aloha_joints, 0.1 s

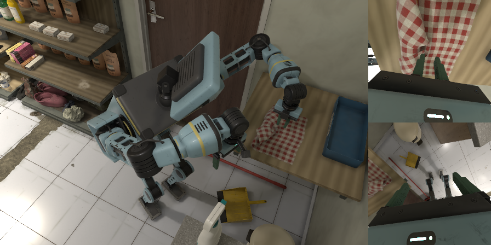R joints 156 5 -90 77 -59 100 -106, 470 28 229, 0 0 -100, 0 -100 0, 110. L joints 11 115 25 107 112 -84 132, 451 439 93, 0 0 -100, 96 28 0, 24. Torso joints 307. Base. Camera 819 -479 1137, -49 41 -77, 64 77 0
[0.192, 2.002, 0.443, 1.865, 1.956, -1.472, 2.306, 0.22, 2.718, 0.093, -1.570, 1.337, -1.033, 1.742, -1.849, 1.00, 0.307, 0.000, 0.000, 0.000]

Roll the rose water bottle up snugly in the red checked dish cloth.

[0.265, 1.941, 0.432, 1.965, 1.929, -1.517, 2.227, 0.24, 2.718, 0.093, -1.570, 1.337, -1.033, 1.742, -1.849, 1.00, 0.307, 0.000, 0.000, 0.000]
